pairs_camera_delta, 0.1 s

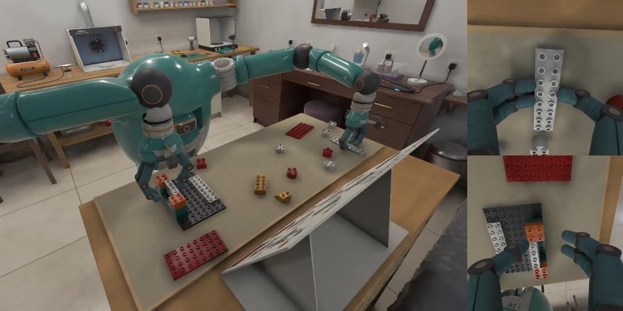R -154 76 558, -3 84 54, -83 28 -48, 46, tips 0 -32 145, 12 32 147, -12 31 146. L 425 -32 878, 2 83 55, -80 35 -49, 26, tips 0 23 129, 12 -19 131, -12 -20 130. Base. Camera 1334, -2 -83 -56

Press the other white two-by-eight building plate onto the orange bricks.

R: position x=-50 y=+9 z=-16 rotation rx=+0.1 ry=+4.5 rz=+3.0 grip=+1 thumb thumb_x=+0 thumb_y=-1 thumb_z=+1 index index_x=+0 index_y=+1 index_z=+0 middle middle_x=+0 middle_y=+1 middle_z=+1 | L: position x=-1 y=+1 z=+1 rotation rx=+0.1 ry=-0.1 rz=+0.1 grip=-4 thumb thumb_x=+0 thumb_y=-2 thumb_z=-2 index index_x=+0 index_y=+1 index_z=-1 middle middle_x=+0 middle_y=+1 middle_z=+0 | base forward=+0 left=+0 turn_left=+0.0
